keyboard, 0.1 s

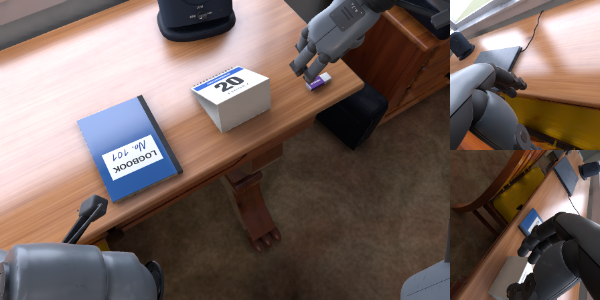R 177 532 460, -4 97 25, -83 11 -55, 39, tips 17 18 124, 26 73 125, 6 73 125, -13 40 67. L -232 549 102, 0 100 0, 98 0 -22, 96, tips 17 13 122, 29 -106 123, 6 -107 125, -18 -107 121. Camera 1475, 3 88 48, 100 -3 0

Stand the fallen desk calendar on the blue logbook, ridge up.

R> d2 f6 w6 i2 q6 x8 thumb 0 2 0 index 0 -1 0 middle 0 -1 0
